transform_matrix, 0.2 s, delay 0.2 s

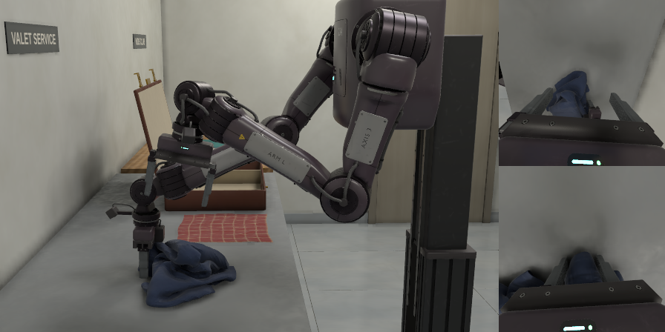R 598 -103 12, 5 0 -100, 0 -100 0, 55. L 488 104 262, 21 0 -98, 98 0 21, 110. Base. Camera 346 1251 571, -1 -98 -21, -100 1 0
right matrix: 0.999 0.001 0.049 0.598 0.001 -1.000 0.000 -0.103 0.049 0.000 -0.999 0.012; gripper: 0.055
left matrix: 0.004 0.978 0.207 0.488 1.000 -0.004 0.002 0.104 0.003 0.207 -0.978 0.262; gripper: 0.110
base: 0.000 0.000 0.000

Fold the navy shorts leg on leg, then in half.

right matrix: 0.999 0.001 0.053 0.598 0.001 -1.000 0.000 -0.103 0.053 0.000 -0.999 0.010; gripper: 0.045
left matrix: 0.004 0.978 0.207 0.488 1.000 -0.005 0.004 0.104 0.004 0.207 -0.978 0.262
